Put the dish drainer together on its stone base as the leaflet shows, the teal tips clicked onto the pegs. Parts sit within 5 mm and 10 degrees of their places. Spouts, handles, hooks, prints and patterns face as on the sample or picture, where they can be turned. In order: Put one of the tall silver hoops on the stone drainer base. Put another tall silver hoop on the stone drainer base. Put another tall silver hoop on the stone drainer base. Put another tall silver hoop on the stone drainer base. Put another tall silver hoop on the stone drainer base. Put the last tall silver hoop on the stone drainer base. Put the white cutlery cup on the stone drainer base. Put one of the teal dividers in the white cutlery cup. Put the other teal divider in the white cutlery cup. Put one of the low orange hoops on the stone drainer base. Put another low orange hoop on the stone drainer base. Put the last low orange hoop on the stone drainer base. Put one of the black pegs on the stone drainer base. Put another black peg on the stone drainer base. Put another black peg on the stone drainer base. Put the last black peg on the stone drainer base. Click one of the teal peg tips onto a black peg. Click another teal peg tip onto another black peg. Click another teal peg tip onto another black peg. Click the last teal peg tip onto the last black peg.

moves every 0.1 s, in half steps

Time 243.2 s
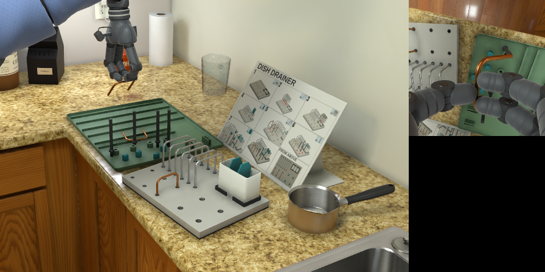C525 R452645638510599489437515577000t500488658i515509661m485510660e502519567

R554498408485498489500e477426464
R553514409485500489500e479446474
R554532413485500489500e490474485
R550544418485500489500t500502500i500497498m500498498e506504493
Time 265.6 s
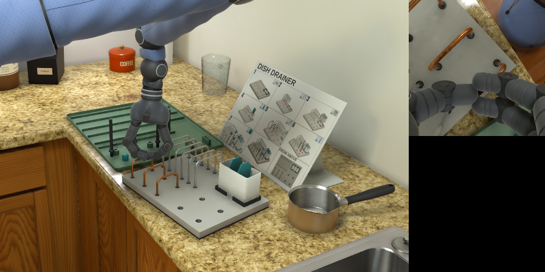C525 R468695613493598480401495514000t500490657i515504659m485505659e520551553

R497504497t500501500m500499500
R497500497t500499500i500501500m500501500
R497494497t500498500i500502500m500502500
R497490497t500496500i500504500m500504500
R497486497t500495500i500505500m500505500
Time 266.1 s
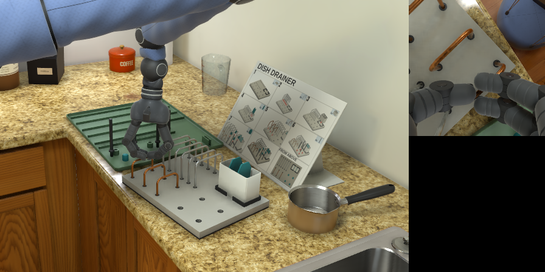C525 R468694613493598479401495514000t500487657i515507659m485509659e520550552

R497480497t500492501i500511501m500511500
R496472500t500495501m500511500
R496462500i500507501m500507501
R496448501m500502501
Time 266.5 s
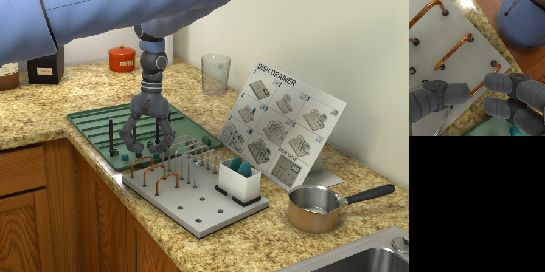C525 R468688612493598480401495514015t500481658i515517660m485519660e520547551

R497440499e496464484
R497450499m500499500
R497466499
R496484500
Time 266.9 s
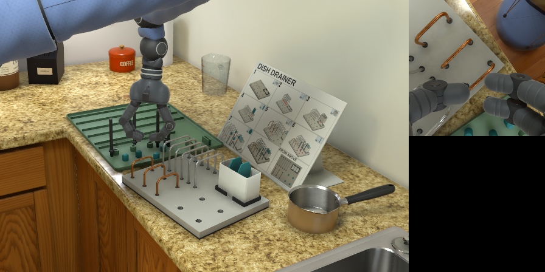C525 R468679612493598480401495514015t500481658i515518660m485518660e520541548

hold
hold
hold
R497496499t500500501i500501501
Rt500492509i500509508m500508508
